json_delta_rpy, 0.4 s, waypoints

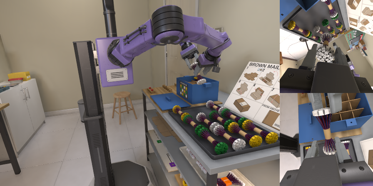R 491 -208 238, 1 69 -73, 100 -1 0, 44. L 506 -123 267, -1 -69 -72, 70 -52 49, 47. Base. Camera -6 -997 407, 18 94 -29, 97 -21 -7

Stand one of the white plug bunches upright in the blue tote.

{"right": {"position": {"x": -77.1, "y": -17.4, "z": -67.8}, "rotation": {"roll": -26.6, "pitch": 0.7, "yaw": -0.5}}, "left": {"position": {"x": 23.1, "y": 39.4, "z": 5.9}, "rotation": {"roll": 23.2, "pitch": 0.2, "yaw": -0.5}, "grip": 0.38}}
